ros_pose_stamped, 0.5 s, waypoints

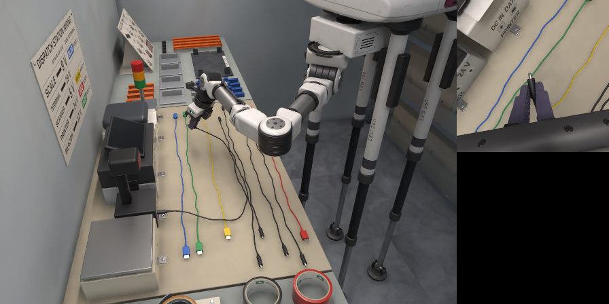R 617 -279 925, 20 -39 -90, -89 -46 0, 10. Base. Camera 1072 865 1649, -38 -72 -57, -88 48 -2
pose: {position: {x: 0.6170, y: -0.2786, z: 0.9254}, orientation: {x: 0.831, y: -0.507, z: 0.194, w: 0.118}}
gripper: {position: 0.0105}
base: {forward: 0.0000, left: 0.0000, turn_left: 0.000}

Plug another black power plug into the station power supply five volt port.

pose: {position: {x: 0.7332, y: -0.1472, z: 0.9117}, orientation: {x: 0.942, y: -0.247, z: 0.219, w: 0.056}}
gripper: {position: 0.0004}
